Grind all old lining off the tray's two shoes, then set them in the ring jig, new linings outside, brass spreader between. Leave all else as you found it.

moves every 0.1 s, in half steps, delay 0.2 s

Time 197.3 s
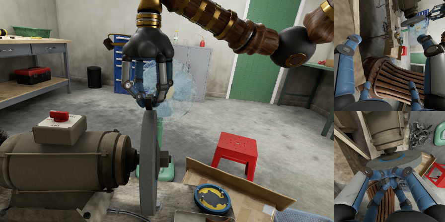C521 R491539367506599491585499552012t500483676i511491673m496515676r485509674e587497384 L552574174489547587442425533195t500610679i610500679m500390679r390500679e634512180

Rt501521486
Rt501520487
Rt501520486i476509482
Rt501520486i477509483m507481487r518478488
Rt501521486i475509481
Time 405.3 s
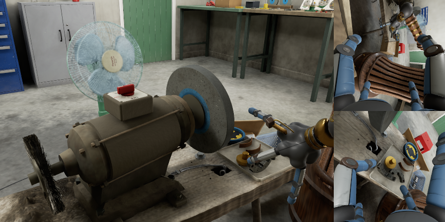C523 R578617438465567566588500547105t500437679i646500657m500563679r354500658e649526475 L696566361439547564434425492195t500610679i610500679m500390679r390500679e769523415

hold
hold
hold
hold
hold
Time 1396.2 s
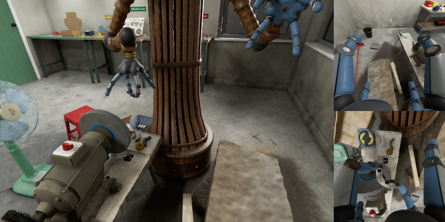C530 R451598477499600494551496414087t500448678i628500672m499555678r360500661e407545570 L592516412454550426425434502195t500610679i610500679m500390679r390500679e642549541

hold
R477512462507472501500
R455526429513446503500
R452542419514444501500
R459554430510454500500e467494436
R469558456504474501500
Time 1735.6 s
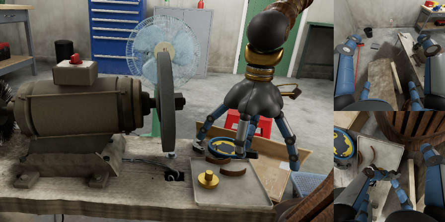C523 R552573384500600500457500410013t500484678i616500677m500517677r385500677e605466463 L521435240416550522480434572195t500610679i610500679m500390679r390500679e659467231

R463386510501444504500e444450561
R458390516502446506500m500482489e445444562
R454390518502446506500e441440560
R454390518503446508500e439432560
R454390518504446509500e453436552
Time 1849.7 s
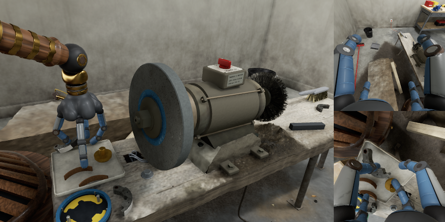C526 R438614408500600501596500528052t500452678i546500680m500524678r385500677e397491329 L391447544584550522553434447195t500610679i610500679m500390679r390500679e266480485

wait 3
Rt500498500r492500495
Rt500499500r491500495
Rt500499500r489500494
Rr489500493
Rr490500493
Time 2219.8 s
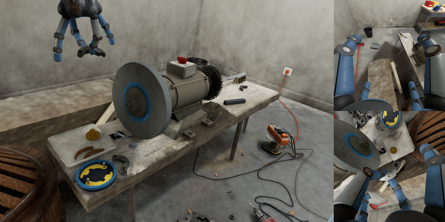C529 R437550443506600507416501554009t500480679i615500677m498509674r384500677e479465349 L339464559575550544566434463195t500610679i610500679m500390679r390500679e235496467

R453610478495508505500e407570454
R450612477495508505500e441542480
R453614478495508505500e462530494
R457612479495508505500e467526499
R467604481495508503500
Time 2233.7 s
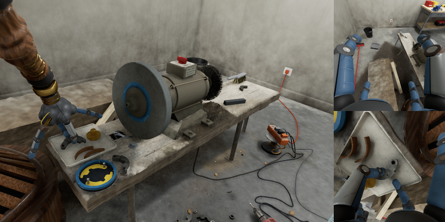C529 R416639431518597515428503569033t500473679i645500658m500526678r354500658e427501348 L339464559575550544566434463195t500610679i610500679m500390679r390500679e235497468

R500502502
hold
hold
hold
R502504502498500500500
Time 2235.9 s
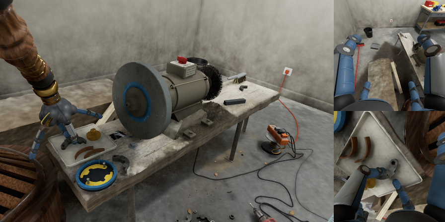C529 R416639431518597514428503569033t500473679i645500658m500526678r354500658e427502349 L339464559575550544566434463195t500610679i610500679m500390679r390500679e235497468

R498504500509498494500
hold
Rt500499500
hold
hold
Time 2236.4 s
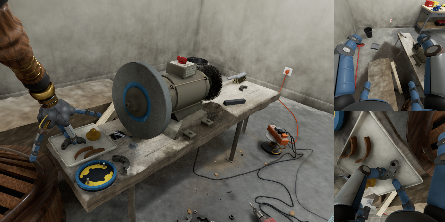C529 R416639431520596519427502568032t500474679i645500658m500526678r354500658e426501347 L339464559575550544566434463195t500610679i610500679m500390679r390500679e235497467

R500504500506500499500t500499500
R498506500513502498500
R498504498511502498500
hold
Rt500499500
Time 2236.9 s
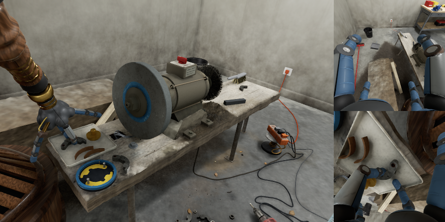C529 R416640431521595524428499569033t500474678i645500658m500526678r354500658e425500345 L339464559575550544566434463195t500610679i610500679m500390679r390500679e235496468

Rt500499501
hold
R500504500505498497500t500499501
R498504500511498496500
R498504500511498496500
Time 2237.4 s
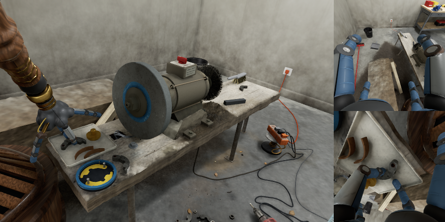C529 R416640431522594525427498569033t500474679i645500658m500526678r354500658e425500345 L339464559575550544566434463195t500610679i610500679m500390679r390500679e235496468

hold
hold
Rt500499500
hold
R500504500502500500500
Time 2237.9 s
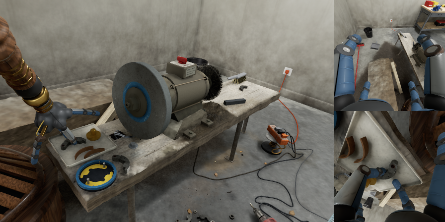C529 R415639431523593530427497568033t500473679i645500658m500526678r354500658e423500343 L339464559575550544566434463195t500610679i610500679m500390679r390500679e235496468

R502504500508500502500
R502504498514500503500
R500504498
R498504500504498501500
hold
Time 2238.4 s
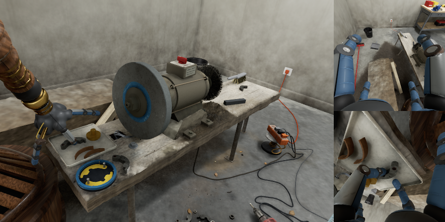C529 R416639430522591536427492567033t500474678i645500658m500526678r354500658e422499340 L339464558575550544566434463195t500610679i610500679m500390679r390500679e235496468

Rt500498501
R500504502502500500500t500498502
R502506500508500502500
R502506498512500502500
R500506500510498502500
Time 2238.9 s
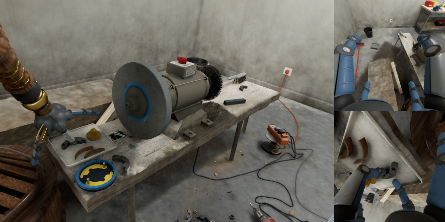C529 R416639430522590538426490567032t500474678i645500658m500526678r354500658e421498339 L339464559575550544566434463195t500610679i610500679m500390679r390500679e235496468

Rt500496502
hold
Rt500495502
R500506502
R502496500
R502486498
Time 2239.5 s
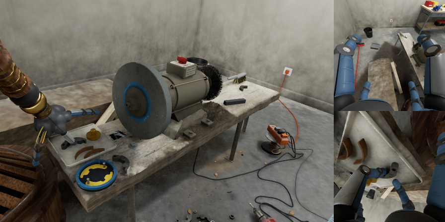C529 R416639430521588542426487566032t500474679i645500658m500526678r354500658e420498337 L339464559575550544566434463195t500610679i610500679m500390679r390500679e235496468

R502474498498498502500t500499500e528484485
R500470498494494501500t500503499e539482488
R499480494482484500500e547486499
R495492493471474500500t500503499e548492514
R496496491467468503500e556494528
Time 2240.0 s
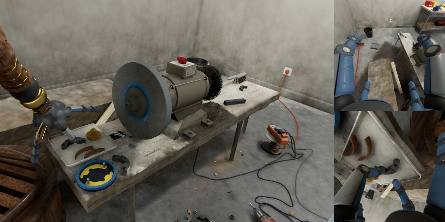C529 R416633429519590539424489564035t500472680i645500658m500526678r354500658e428495336 L339464559575550544566434463195t500610679i610500679m500390679r390500679e235497468

R494498491466466505500e569492541
R494500489468464508500
R496502491468464508500
R496502491469464510500
R493502493471468510500
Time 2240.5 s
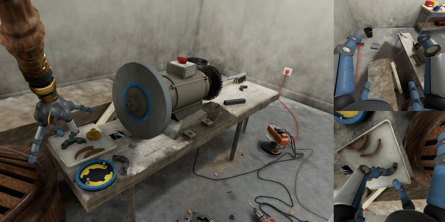C529 R414632425507599515408501538033t500474679i645500658m500526678r354500658e445494348 L339464559575550544566434463195t500610679i610500679m500390679r390500679e235497468

R497500495482482507500
hold
hold
hold
Rt500503500m500497500
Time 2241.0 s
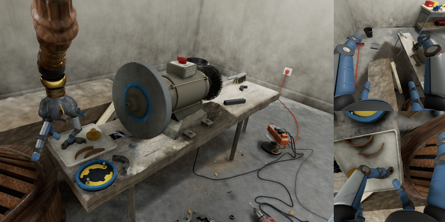C529 R413632423500600500402500521033t500474679i645500658m500526678r354500658e452493357 L339464559575550544566434463195t500610679i610500679m500390679r390500679e235497467

Rt500503499i500500501m500497499r501500501
Rt500508496i495500504m500488495r505500505
Rt500502499i500499500m500498499r499500500
Rt500506497i497500503m500492496r503500503
Rt500497502i503500498m500505503r498500498
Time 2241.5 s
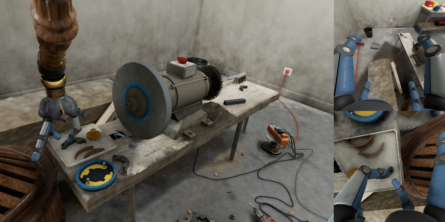C529 R413632423500600500402500521021t500479677i643500659m500520676r356500659e452493357 L339464559575550544566434463195t500610679i610500679m500390679r390500679e235497467

Rt500501499i499500501m500497499r500500499
Rt500506497i496500503m500490495r503500502
Rt500500501i501500499m500499500r497500497
Rt500503499i497500502m500496498r498500498
Rt500493504i504500496m500510506r493500494
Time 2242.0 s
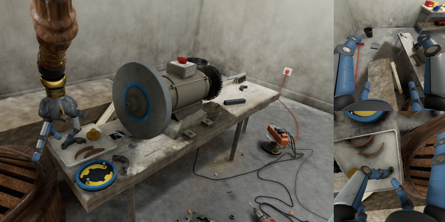C529 R413632423500600500402500521010t500483675i642500661m500513673r362500664e452493357 L339464559575550544566434463195t500610679i610500679m500390679r390500679e235497467

Rt500494502m500510504r493500494
Rm500509504
Rt500497501r495500496
hold
hold
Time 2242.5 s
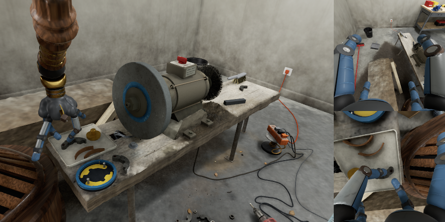C529 R413632423500600500402500521028t500476678i645500657m500524679r355500659e452493357 L339464559575550544566434463195t500610679i610500679m500390679r390500679e235497467

hold
R500514502
R498526500
R498530500
R500528500
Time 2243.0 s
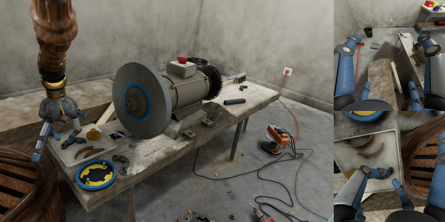C529 R413635423500600500402500521029t500475679i646500657m500524679r354500658e451494358 L339464559575550544566434463195t500610679i610500679m500390679r390500679e235497467

R500522500
R500516500
R500510500
R500504502
hold
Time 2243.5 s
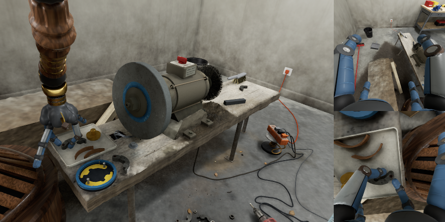C529 R413640422500600500402500521029t500475679i646500657m500524679r354500658e449496360 L339464559575550544566434463195t500610679i610500679m500390679r390500679e235497468

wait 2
Rt500505500m500495500
hold
Rt500505500m500495500
Rt500505500m500494500
Rt500505500m500495500
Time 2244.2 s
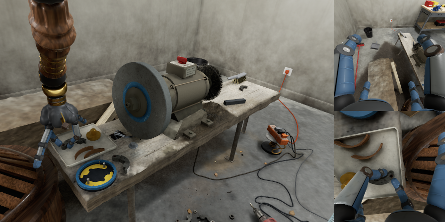C529 R413640422500600500402500521020t500480679i646500657m500520679r354500658e449496360 L339464559575550544566434463195t500610679i610500679m500390679r390500679e235497467

Rt500505500m500494500
Rt500506500m500494500
Rt500503498i500500501m500496497
Rt500506496i497500503m500491494r503500503
Rt500509494i493500506m500486491r507500506
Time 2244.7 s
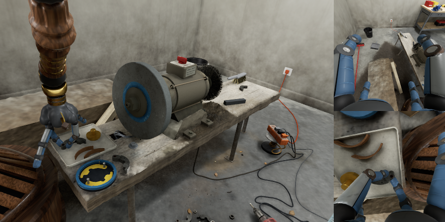C529 R413639422500600500402500521011t500484680i646500657m500516680r354500658e449496360 L339464559575550544566434463195t500610679i610500679m500390679r390500679e235497467

Ri493500506r507500506
Rt500509495i492500506r508500506
Ri492500506r508500506
Ri492500506r508500506
Ri492500505r508500505
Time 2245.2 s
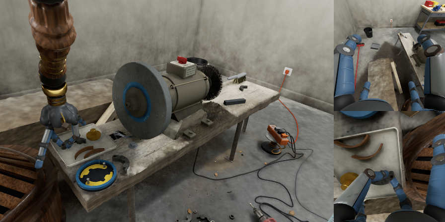C529 R413640422500600500402500521010t500485679i635500666m500515679r365500667e449496360 L339464559575550544566434463195t500610679i610500679m500390679r390500679e235497468

Ri492500505r508500505
Ri492500505r507500504
Ri492500505r508500504
Ri491500505
Rr506500503
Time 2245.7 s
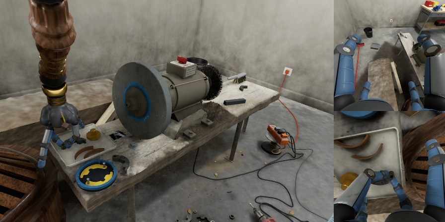C529 R413640422500600500402500521010t500485679i625500673m500515679r375500673e449496360 L339464559575550544566434463195t500610679i610500679m500390679r390500679e235497467

Rr506500503
Ri497500501
hold
R500498502i497500501r502500501
R500490502
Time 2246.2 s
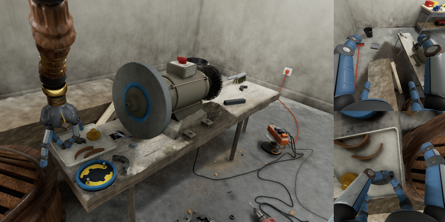C529 R413640422500600500402500521010t500485679i617500676m500515679r383500677e449496360 L339464559575550544566434463195t500610679i610500679m500390679r390500679e235497467

R500480500
R499476496
R497474495
R497472495
R499478496
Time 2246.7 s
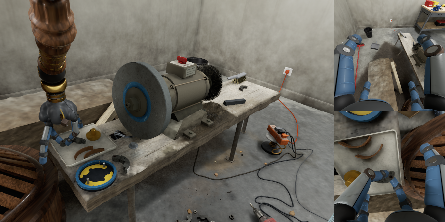C529 R413634422500600500402500521009t500485679i616500677m500514679r384500677e451494357 L339464559575550544566434463195t500610679i610500679m500390679r390500679e235497467

hold
hold
hold
R500498508500478500500
R499496514500458500500
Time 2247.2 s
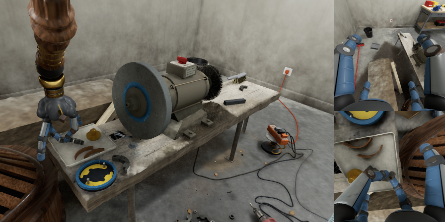C529 R413632421500600500402500521009t500485679i616500677m500514679r384500677e452493355 L339464559575550544566434463195t500610679i610500679m500390679r390500679e235497467

R501496516500450498500
R501496516500450498500e545484550
R498496518500450500500e544484556
R496498520500450500500e524492540
R494502521500450500500e501502515
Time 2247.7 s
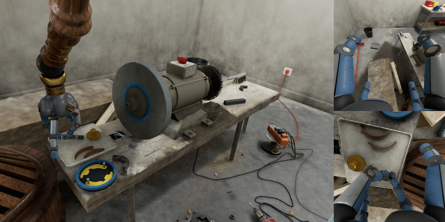C529 R413630425500600500403500477009t500485679i616500677m500514679r384500677e462490369 L339464559575550544566434463195t500610679i610500679m500390679r390500679e235497467

R491506525500452500500e487510502
R489506524500452500500e484512499
R489506524500454500500e484512499
R492504517500472500500e491506496
R499502506e499500494
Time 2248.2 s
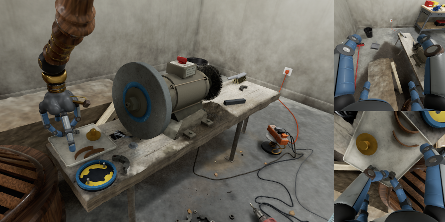C529 R411631431500600500423500436009t500485679i616500677m500514679r384500677e460492372 L339464559575550544566434463195t500610679i610500679m500390679r390500679e235497467

hold
hold
R495500505502498498500
R490498508
R490500508500500500500
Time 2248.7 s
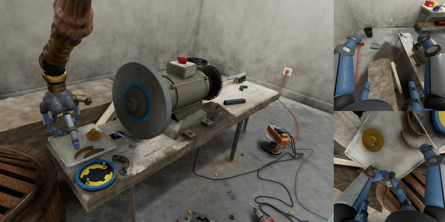C529 R411631432500600500426501432009t500485679i616500677m500514679r384500677e459493372 L339464559575550544566434463195t500610679i610500679m500390679r390500679e235497467

R494502507
R494502507
R494500507
R494498507
R494496509
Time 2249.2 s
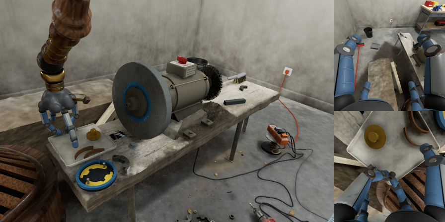C529 R409631433500600500426501432009t500485679i616500677m500515679r384500677e458494373 L339464559575550544566434463195t500610679i610500679m500390679r390500679e235497467

R492494511
R492492511
R492494509
R492496509
R492496511
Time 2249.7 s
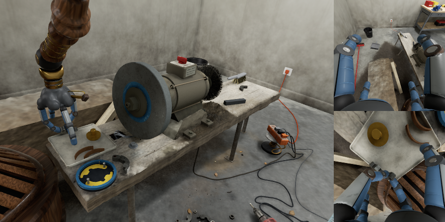C529 R407629435501600500426501432009t500485679i616500677m499515679r384500677e458494373 L339464559575550544566434463195t500610679i610500679m500390679r390500679e235497467

R492496511
R492496511
R492496511
R490498510
R490500510
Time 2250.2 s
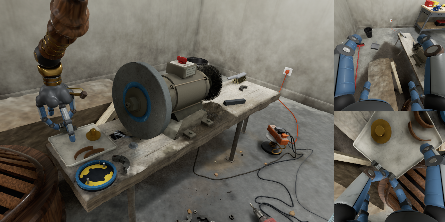C529 R405627437501600501426501432009t500485679i616500677m499515679r384500677e457495374 L339464559575550544566434463195t500610679i610500679m500390679r390500679e235497467

hold
R499502504
hold
R500502502
R500500500
R505494495500504502500
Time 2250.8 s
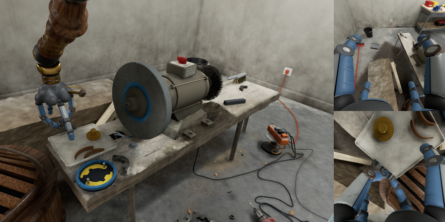C529 R404627438501600501426501432009t500486678i616500677m499515679r384500677e456496375 L339464559575550544566434463195t500610679i610500679m500390679r390500679e235497467

R510490490498512502500
R509490486498530502500
R506494483500548500500
R504498482500556500500
R501498484500558500500
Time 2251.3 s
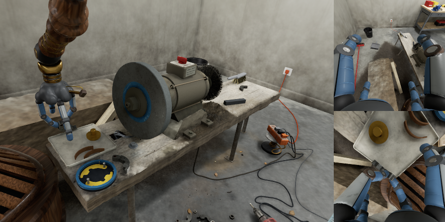C529 R406625436499600500416499445009t500485679i616500677m500515679r384500677e455495367 L339464559575550544566434463195t500610679i610500679m500390679r390500679e235497467

R501498484500558500500
R503500484500558500500
R504500482498558500500
R504500482498558500500
R506502481500556498500e466498456
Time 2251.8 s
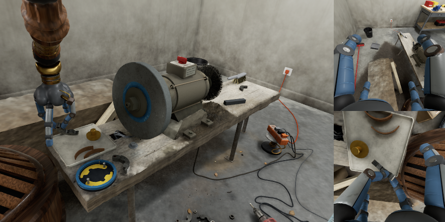C529 R407624431499600500400499498009t500485679i616500677m500515679r384500677e444497353 L339464559575550544566434463195t500610679i610500679m500390679r390500679e235497468

R506504481500556498500
R506504481500558500500
R506504481498558500500
R506506479498556500500
R506506481500556500500
